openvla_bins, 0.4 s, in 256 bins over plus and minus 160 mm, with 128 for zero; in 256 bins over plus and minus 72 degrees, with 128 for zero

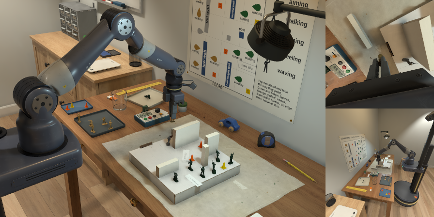R 43 29 1565, -3 90 44, 43 41 -80, 9. Base. Camera 861, 2 -89 -45

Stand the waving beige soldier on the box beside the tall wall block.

177 159 119 128 113 120 22 128 128 128
